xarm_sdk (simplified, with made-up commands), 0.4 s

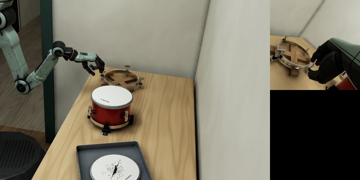R 602 -58 929, 46 5 -89, 88 10 46, 27, tips 19 33 149, 31 79 150, 8 79 150, -14 49 80. Base. Camera 579 -1891 1848, 12 86 -49, 99 -9 9
arm.set_servo_cartesian([601.7, -57.6, 929.1, 152.7, 0.1, 96.1])
arm.set_gripper_position(196)
arm.move_thumb(19.3, 33.3, 148.6)
arm.move_index(30.7, 79.0, 150.0)
arm.move_middle(8.4, 78.8, 149.7)
arm.move_ring(-13.6, 48.6, 79.9)
base.move(0.0, 0.0, 0.0)

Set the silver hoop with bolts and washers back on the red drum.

arm.set_servo_cartesian([617.7, 2.5, 915.0, 159.3, -0.1, 100.7])
arm.move_thumb(19.2, 33.1, 148.6)
arm.move_index(30.7, 78.6, 150.2)
arm.move_middle(8.4, 78.5, 149.3)
arm.move_ring(-13.6, 48.6, 80.1)
base.move(-0.1, 0.0, 0.0)
